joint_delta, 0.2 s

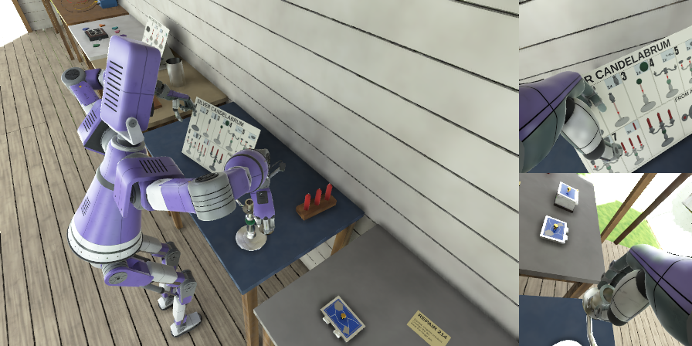R joints 1 124 16 122 97 -100 158, 349 -402 201, 0 -1 -100, -45 -89 1, 22, tips 14 28 124, 24 65 125, 7 66 125, -10 43 56. L joints 65 107 -29 139 91 -50 57, 381 265 252, 4 -34 -94, -100 -9 -1, 37, tips 15 -11 124, 15 -82 125, 6 -44 74, -10 -40 66. Torso joints 447. Base. Camera -16 -898 1035, 40 59 -70, 82 -57 -1

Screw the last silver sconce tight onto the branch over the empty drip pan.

R498534478471553523537485t504527490i498490496m499485494r500500500 L501501501500502500500500t500500500i500500500m500500500r500499499 B500500500
